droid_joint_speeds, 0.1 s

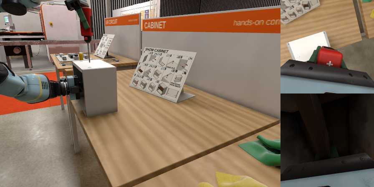R joints 49 3 -83 54 -56 -62 27, 601 -22 871, 100 -2 -1, 1 0 100, 16. L joints 94 -13 -61 47 58 -90 24, 578 -112 1154, 31 -18 -93, -50 -87 0, 42. Torso joints 519. Base. Camera 387 -910 1139, 45 83 -33, 88 -48 1

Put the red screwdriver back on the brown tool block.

[-0.01, -0.07, -0.02, -0.16, -0.07, -0.01, 0.12, 1.00, 0.00, 0.00, 0.00, -0.01, 0.00, 0.00, -0.01, 0.71, 0.000, 0.000, 0.000, 0.00]
